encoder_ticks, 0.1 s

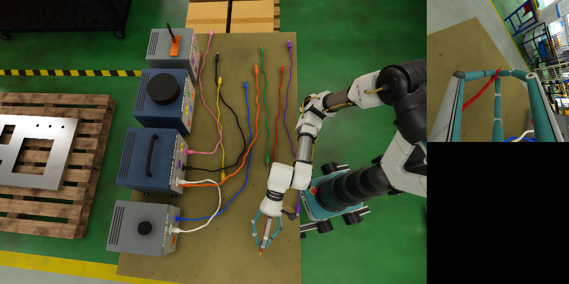R joints 11 24 -45 125 30 -55 56, 499 106 78, 43 73 -53, 88 -22 42, 9, tips 0 -13 199, 6 3 197, -11 6 198. Torso joints 409. Base. Camera 541 16 1089, 2 -34 -94, -96 27 -12
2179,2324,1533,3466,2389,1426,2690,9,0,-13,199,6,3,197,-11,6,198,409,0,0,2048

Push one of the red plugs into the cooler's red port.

2152,2243,1559,3441,2232,1387,2778,0,0,-3,195,4,3,197,0,-7,192,409,0,0,2048
